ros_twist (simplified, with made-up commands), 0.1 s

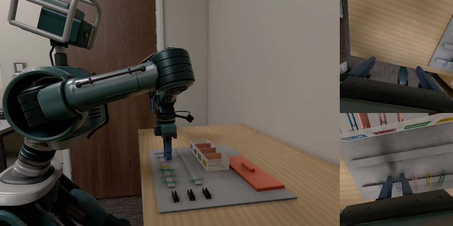R 368 -19 21, 1 -1 -100, 6 -100 1, 22. L 344 282 146, 0 0 -100, 0 -100 0, 110. Base. Camera 258 -800 305, 15 98 -16, 99 -16 -2

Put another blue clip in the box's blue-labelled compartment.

right_twist: {linear: {x: 0.001, y: 0.000, z: 0.000}, angular: {x: 0.01, y: 0.09, z: 0.00}}
right_gripper: {position: 0.008}
left_twist: {linear: {x: 0.000, y: 0.000, z: 0.000}, angular: {x: 0.00, y: 0.00, z: 0.00}}
left_gripper: {position: 0.110}
cmd_vel: {linear: {x: 0.000, y: 0.000}, angular: {z: 0.00}}
